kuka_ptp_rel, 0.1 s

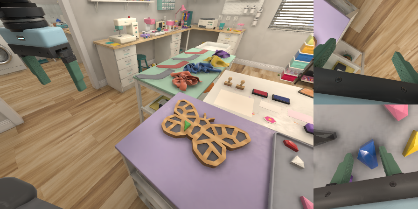R joints 110 87 -81 94 -91 86 -25, 434 -574 27, 0 1 -100, 53 -85 0, 51. L joints 15 126 40 110 128 -94 39, 414 335 286, 0 0 -100, 0 100 0, 110. Torso joints 330. Base. Head 16 40. Camera 220 23 439, 73 21 -65, 27 -96 0

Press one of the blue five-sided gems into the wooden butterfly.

R: GRIP(26.8)
